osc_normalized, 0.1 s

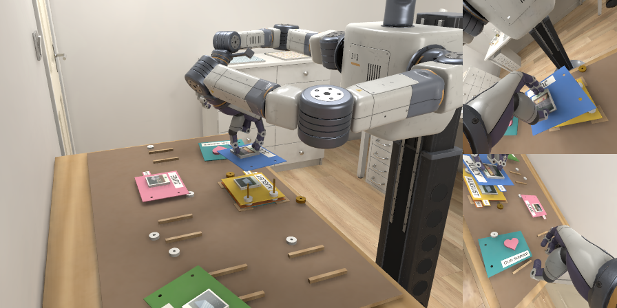R 440 -350 147, 0 0 -100, 83 56 0, 19, tips 17 23 106, 17 71 108, 6 44 74, -10 40 66, -22 39 60. L 449 -36 128, 0 0 -100, 98 18 0, 41, tips 14 -19 124, 23 -74 125, 6 -77 125, -11 -43 56, -22 -42 51. Base. Camera 815 876 518, -31 -87 -39, -94 34 -2

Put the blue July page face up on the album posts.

[0.000, 0.000, 0.000, 0.000, 0.000, 0.000, 0.59, 0.000, 0.000, 0.000, 0.000, 0.000, 0.000, 0.000, 0.000, 0.000, 0.000, 0.000, 0.000, 0.000, 0.000, 0.000, -0.001, -0.028, -0.025, -0.005, -0.002, -0.075, 0.44, 0.000, 0.000, 0.000, 0.000, 0.000, 0.000, 0.000, 0.000, 0.000, 0.000, 0.000, 0.000, 0.000, 0.000, 0.000, 0.000, 0.000, 0.000]
